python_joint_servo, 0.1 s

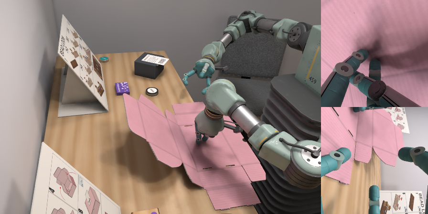R joints 18 83 -45 118 3 26 92, 445 -261 96, 57 81 -14, 61 -30 74, 75, tips 0 -46 146, 40 23 146, -40 22 146. L joints 74 19 -72 93 -134 106 125, 508 -3 22, 1 -26 -96, 3 96 -26, 26, tips 0 -34 130, 13 -12 155, -10 -5 155. Torso joints 263. Base. Camera 850 680 675, -21 -79 -57, -97 23 4
right.servo_j([0.320, 1.450, -0.781, 2.062, 0.048, 0.452, 1.604])
right.gripper.move(0.075)
right.move_thumb(0.000, -0.046, 0.146)
right.move_index(0.040, 0.023, 0.146)
right.move_middle(-0.040, 0.022, 0.146)
left.servo_j([1.291, 0.330, -1.265, 1.624, -2.338, 1.859, 2.183])
left.gripper.move(0.026)
left.move_thumb(0.000, -0.034, 0.130)
left.move_index(0.013, -0.012, 0.155)
left.move_middle(-0.010, -0.005, 0.155)
torso.move(0.263)
base.move(0.000, 0.000, 0.000)

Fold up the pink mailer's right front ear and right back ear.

right.servo_j([0.326, 1.449, -0.784, 2.062, 0.040, 0.451, 1.614])
right.gripper.move(0.076)
right.move_middle(-0.040, 0.023, 0.146)
left.servo_j([1.278, 0.325, -1.288, 1.623, -2.351, 1.860, 2.189])
left.gripper.move(0.048)
left.move_thumb(0.000, -0.033, 0.130)
left.move_index(0.045, -0.007, 0.157)
left.move_middle(-0.019, -0.010, 0.156)
